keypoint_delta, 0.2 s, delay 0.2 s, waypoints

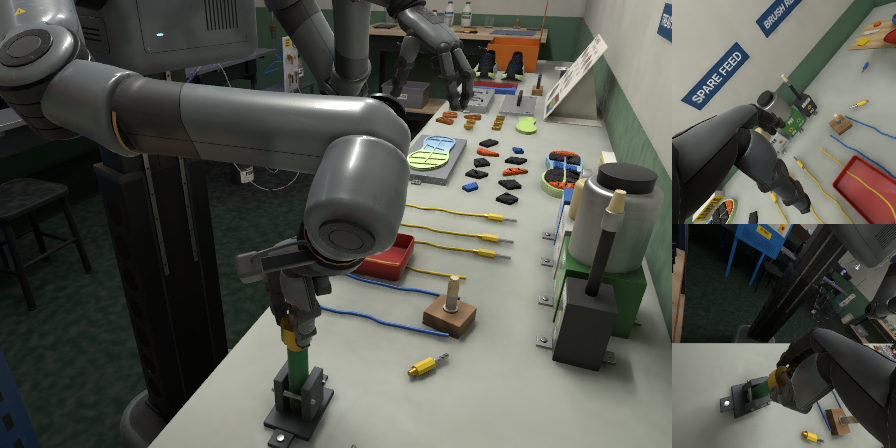R -44 351 436, -1 100 1, -42 -1 91, 27, tips 17 25 123, 25 69 125, 6 68 125, -14 43 56. L 149 181 810, 0 100 0, -76 0 65, 96, tips 17 13 122, 29 -106 123, 6 -107 125, -13 -41 67. Base. Camera 487, 0 46 89, 100 0 0

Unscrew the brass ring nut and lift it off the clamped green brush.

R502499502493501509505501488t500499500i500501500m500501500r500499500 L500501501t500500500r501501500 B500500501
